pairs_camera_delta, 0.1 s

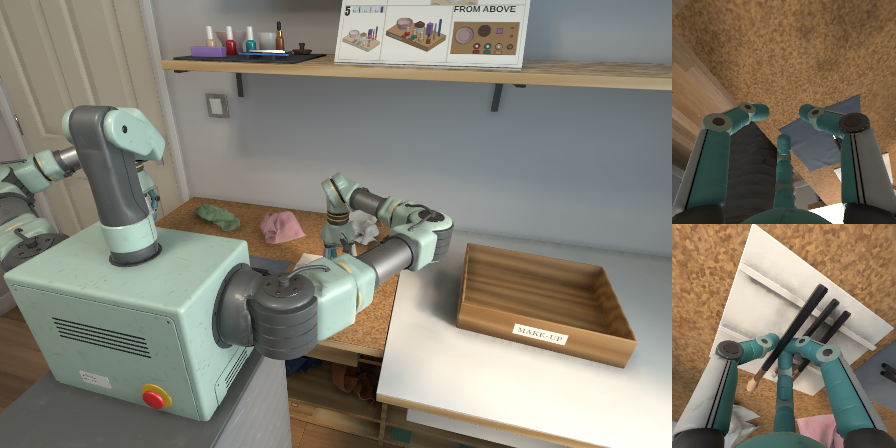R 3 122 1062, -1 88 47, -97 -13 22, 5, tips 0 -15 147, 5 5 145, -7 6 145. L -542 -12 1056, 0 88 48, 26 -46 85, 40, tips 0 28 147, 24 -14 146, -24 -14 146. Base. Camera 666, 1 -88 -47

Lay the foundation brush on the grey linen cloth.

R: position x=-12 y=-6 z=-2 rotation rx=+0.0 ry=-7.0 rz=-3.8 grip=-5 thumb thumb_x=+0 thumb_y=+12 thumb_z=-6 index index_x=-11 index_y=-9 index_z=-8 middle middle_x=+9 middle_y=-8 middle_z=-7 | L: position x=+0 y=+0 z=+0 thumb thumb_x=+0 thumb_y=+0 thumb_z=+1 index index_x=+0 index_y=+0 index_z=+0 middle middle_x=+0 middle_y=+0 middle_z=+0
